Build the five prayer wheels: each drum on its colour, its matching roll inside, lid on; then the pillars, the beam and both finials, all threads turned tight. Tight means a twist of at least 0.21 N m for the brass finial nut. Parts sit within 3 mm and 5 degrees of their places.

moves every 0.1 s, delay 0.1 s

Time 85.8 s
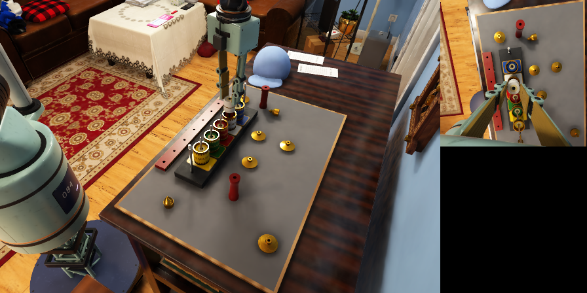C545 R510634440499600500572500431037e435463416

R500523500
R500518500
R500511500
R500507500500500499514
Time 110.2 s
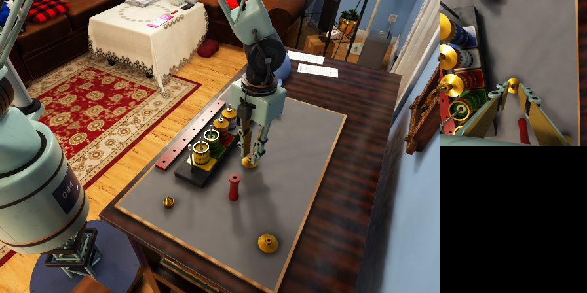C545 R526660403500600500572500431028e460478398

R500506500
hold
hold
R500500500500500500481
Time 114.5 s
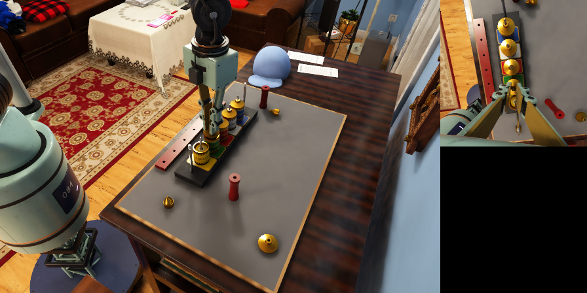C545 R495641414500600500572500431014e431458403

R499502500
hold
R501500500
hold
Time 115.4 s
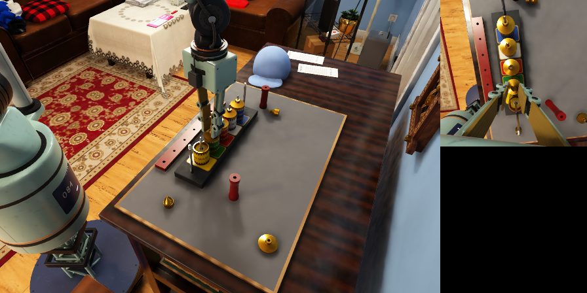C545 R495640414500600500572500431028e428457402

R506475486
R512484472
R519496460
R523507453
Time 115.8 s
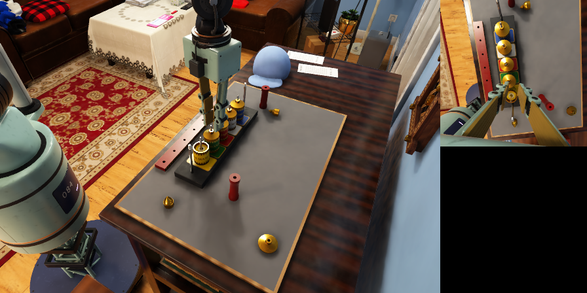C545 R499631405501600500572500431028e426455396

R522511452
R522511451
R523512451
R522511451
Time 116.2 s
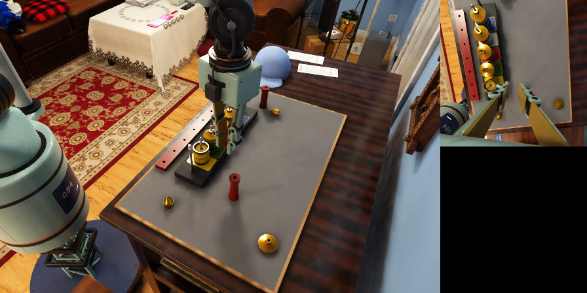C545 R509635385499600501572501431028e435460385

R522511451
R523511451
R522512451
R522512451
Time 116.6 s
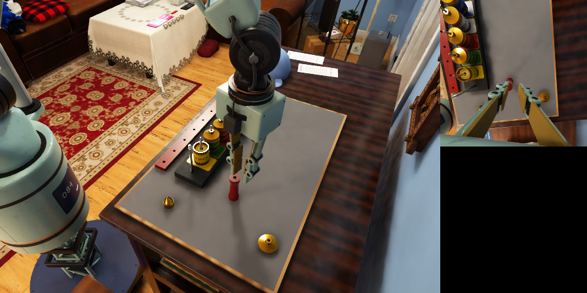C545 R519640364499600502572502431028e444467373

R523512451
R523514452
R521517455
R516523465
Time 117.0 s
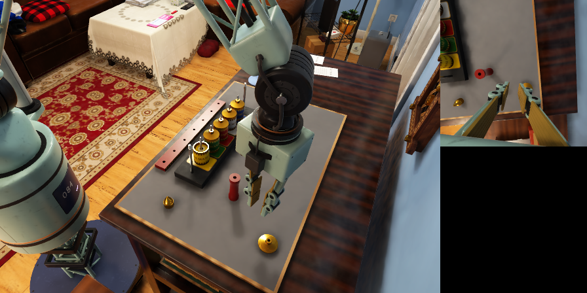C545 R528645343499600502572502431028e453475361

R511527476
R506523489
R502516496
R500508500
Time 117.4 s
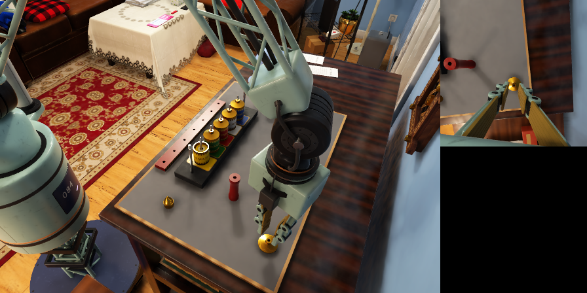C545 R533655334499600501572501431028e459482356

hold
hold
hold
R500505501
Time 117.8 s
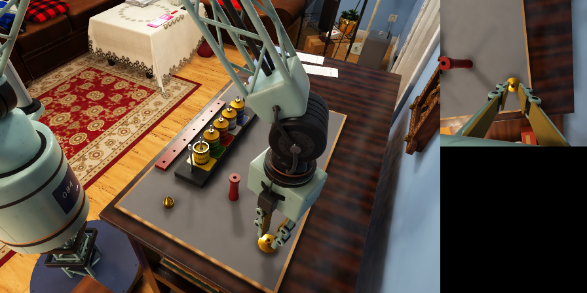C545 R533656334500600500572500431028e459482357

R500509501
R500512500
R500511500
R500509500
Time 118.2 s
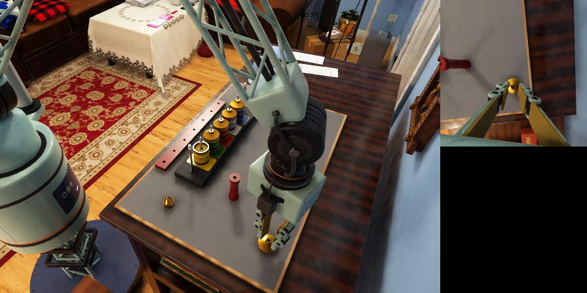C545 R533660334500600500572500431028e462484356

R500506500
hold
hold
R500500500500500500481
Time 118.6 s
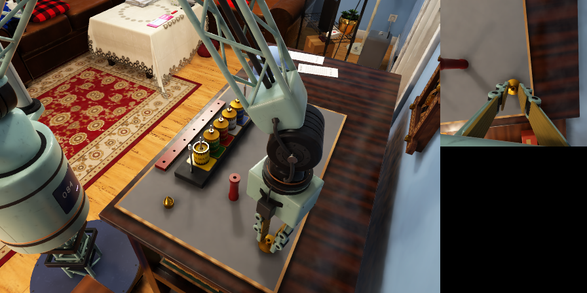C545 R533662334500600500572500431028e462485356

hold
hold
hold
hold
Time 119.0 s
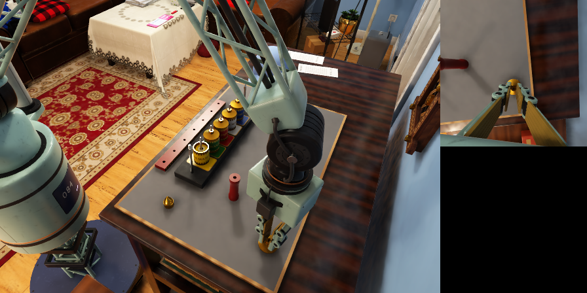C545 R533662334500600500572500431015e462485356

hold
R500500500500500500494
R500500500500500500504
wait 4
R499492501
R498482502
R494468509
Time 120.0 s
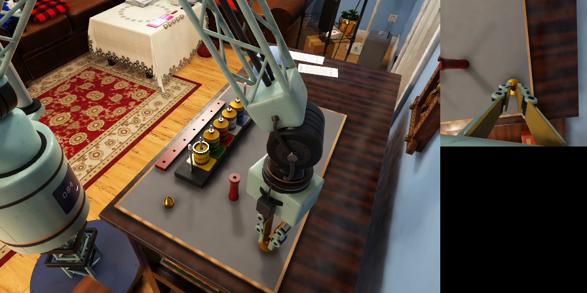C545 R532658335500600500572499431015e460482357

R489460517
R481461528
R477468536
R473477542
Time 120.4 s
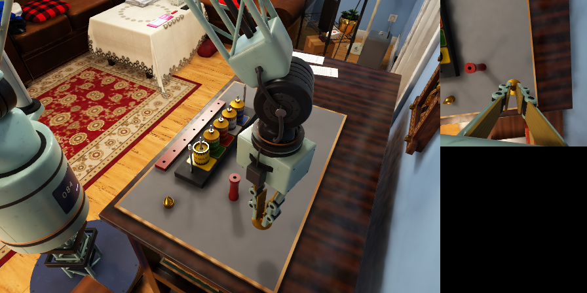C545 R524641348502600499572498431015e447470366

R471482544
R471485545
R470485545
R470485545
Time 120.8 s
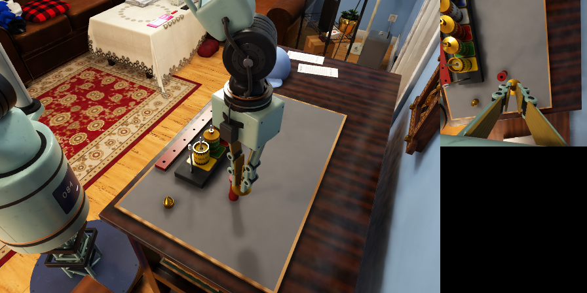C545 R512635365502600498572497431015e435461377

R470485545
R471485545
R470485545
R470486545
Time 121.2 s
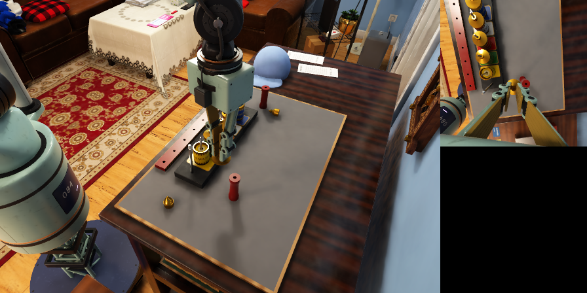C545 R499629384502600498572497431015e422453387

R472487543
R477493536
R482501528
R490508516
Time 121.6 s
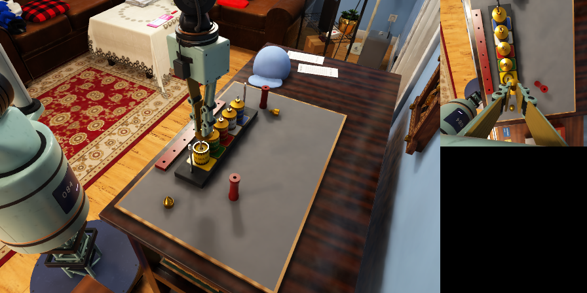C545 R489625399501600498572498431015e413450394

R496510506
R500507501
hold
hold
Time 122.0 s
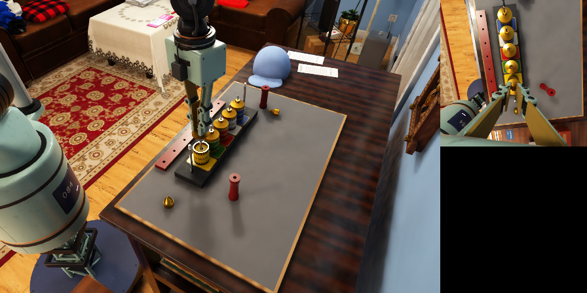C545 R488628401500600500572500431015e416450395

hold
R500504500
R500507501
R500510501
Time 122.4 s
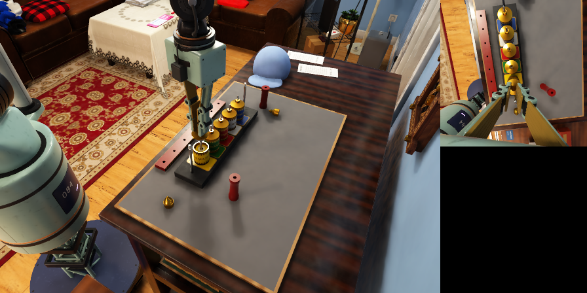C545 R488630401500600500572500431015e417451395

R500511500
R500515500
R499519500
R500520500
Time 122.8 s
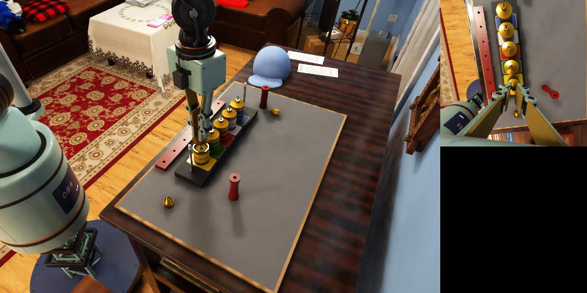C545 R488638401500600500572500431015e423454395

R500517500
R500511500
R500506500500500500513
R500502500
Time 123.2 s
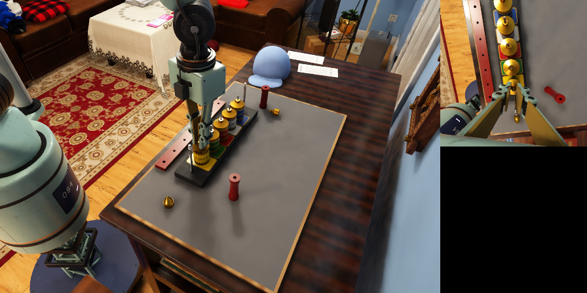C545 R488642401500600500572500431018e427456396

hold
hold
hold
hold
R500493500
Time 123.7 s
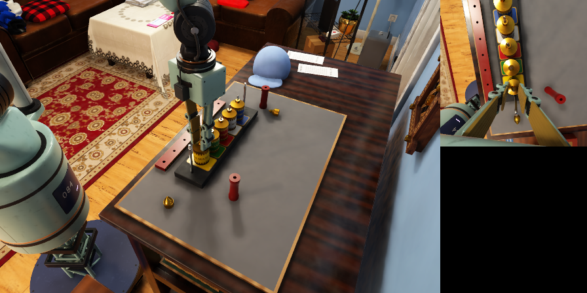C545 R488642401500600500572500431028e428456396

R500485499
R502477496
R507474492500500500503
R516480481500500500503
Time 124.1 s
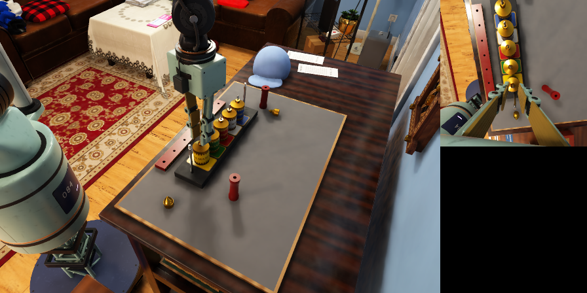C545 R490632398501600500572500431031e420452394

R524490470500500500510
R530501463
R531506461500500501513
R531508461
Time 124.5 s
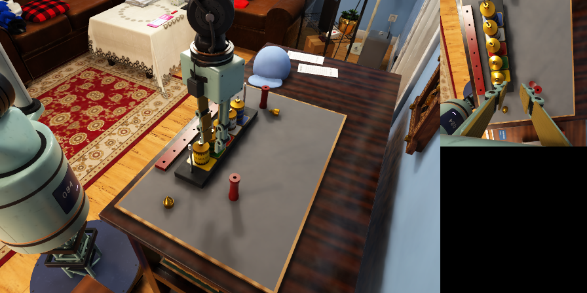C545 R501631385499600501572501431044e426455387

R530510462
R524512470
R517516478
R509516489
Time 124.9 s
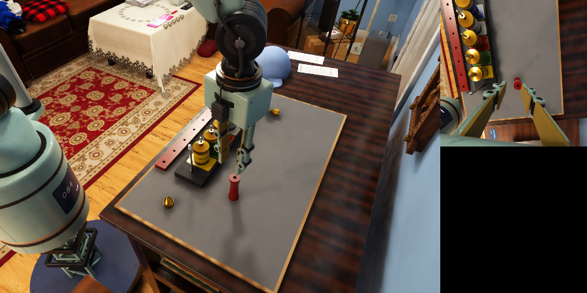C545 R511636372498600502572502431044e437461379

R503512496
hold
R500502500
R500500500499500499500
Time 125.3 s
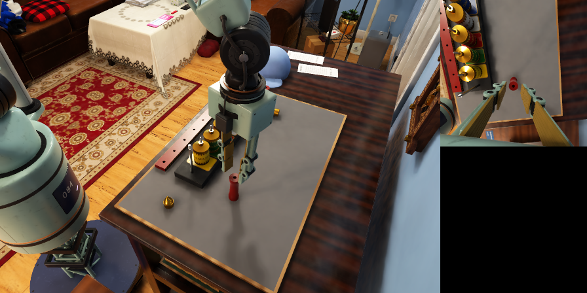C545 R512639371499600500572501431044e439463379

hold
hold
R499507500
R499514501
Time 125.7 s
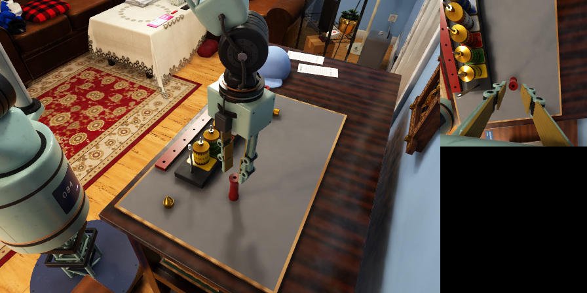C545 R512640371500600500572500431044e440463379

R500519501
R500518500
R500514499
R500508500
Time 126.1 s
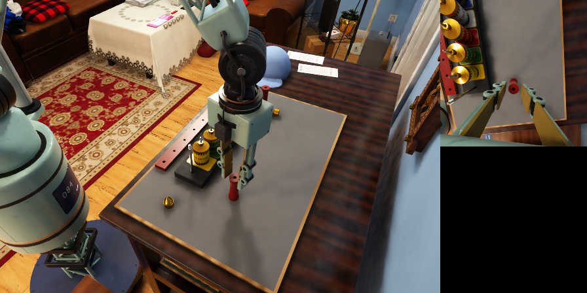C545 R512648371500600500572500431044e445467379

R500502500
hold
hold
R500500500500500500478
hold
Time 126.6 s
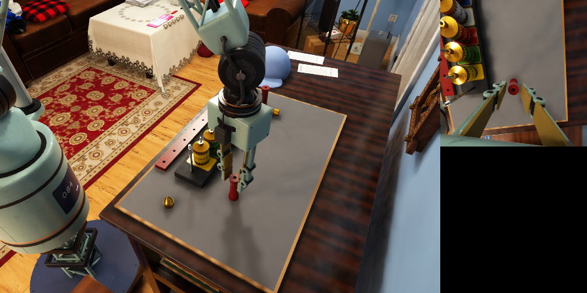C545 R512649371500600500572500431044e445467379

hold
hold
hold
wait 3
R500492501
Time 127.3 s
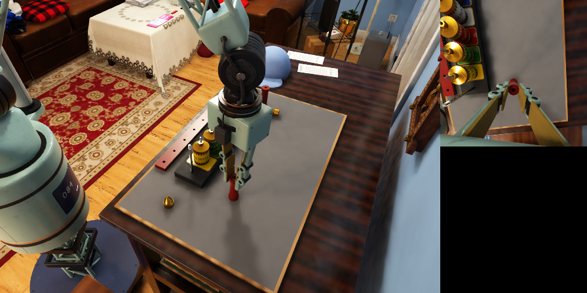C545 R512649371500600500572500431027e445467379

R499481501
R493466504
R487457507
R478453512
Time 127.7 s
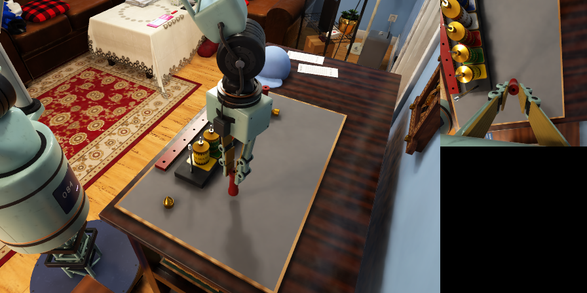C545 R509636373501600500572499431027e434460381

R472457516
R467462520
R464465522
R463467521
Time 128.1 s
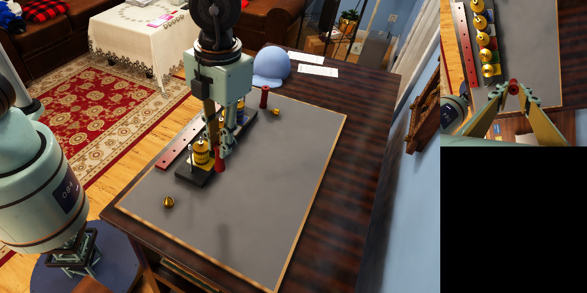C545 R498620379502600499572498431027e412449386

R464470520
R469479517
R476490514
R487502508
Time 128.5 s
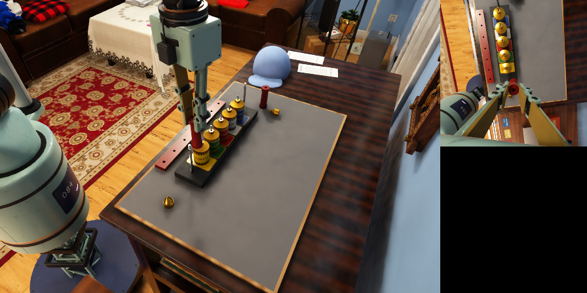C545 R483609387502600499572498431027e395443389

R495509503
hold
R500503500
hold
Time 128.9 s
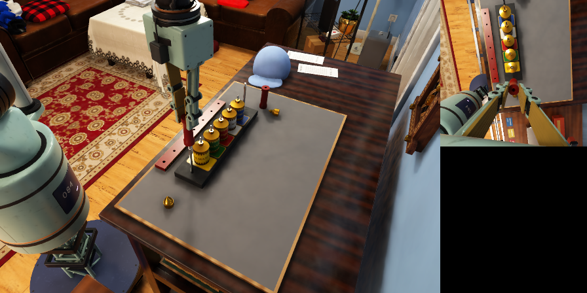C545 R481611388500600500572500431027e397444389

hold
R500503501
R500506501
R500508500
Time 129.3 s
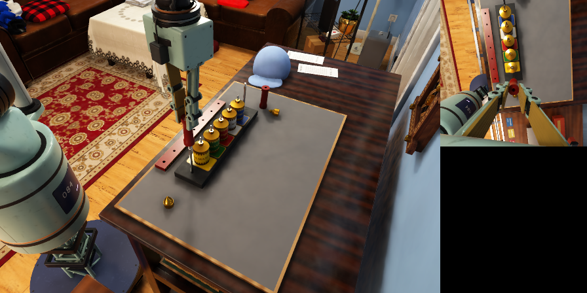C545 R481612389500600500572500431027e398444389

R500508500
R500509500
R500510500
R500508500
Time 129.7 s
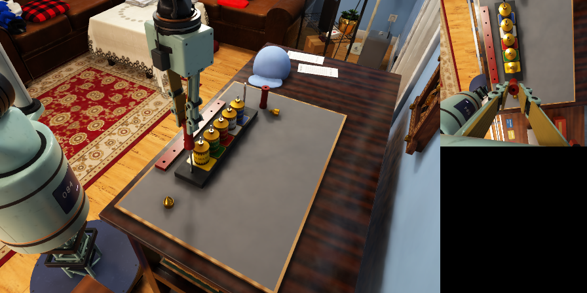C545 R481616389500600500572500431027e401445389

R500505500
R500502500
hold
hold
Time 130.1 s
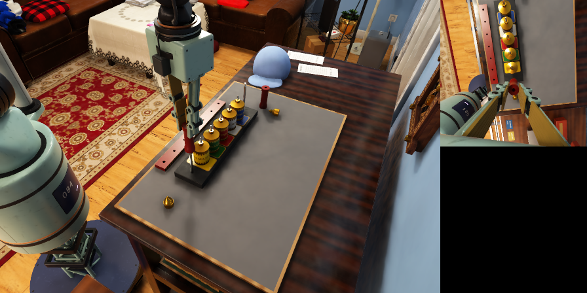C545 R481618389500600500572500431027e402445389

R500504500
R500510500
R500519500
R499524500
R500529500
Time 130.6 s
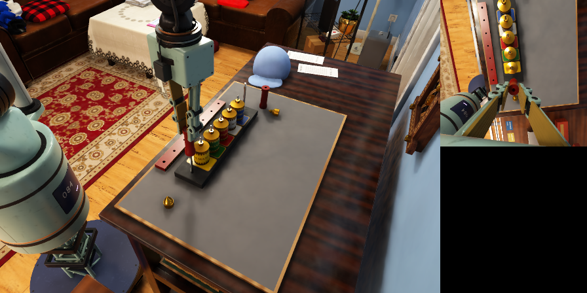C545 R481624389499600500572500431027e409448389

R500530500
R500528500
R500524500
R500520500
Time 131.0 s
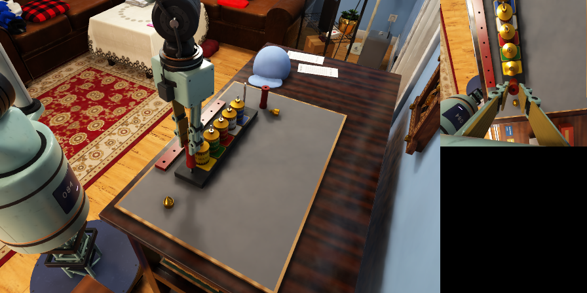C545 R481636389499600500572500431027e420452389

R500516500
R500510500
R500506500500500499514
hold
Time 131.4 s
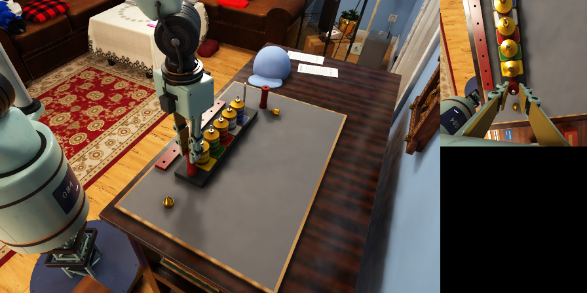C545 R481642389500600500572500431027e425454389

hold
hold
hold
hold
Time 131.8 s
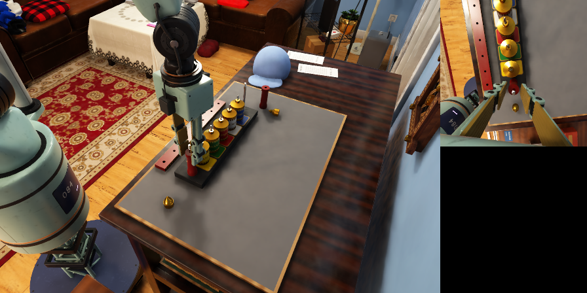C545 R481643389500600500572500431042e424454389

R500492500
R501483500
R503470504
R508463511
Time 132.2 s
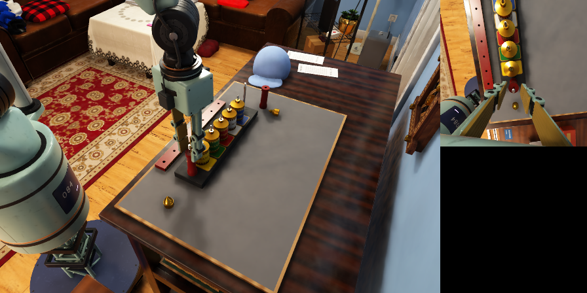C545 R482636389501600500572499431042e418451389

R516468524
R525480535
R532493542
R532498544
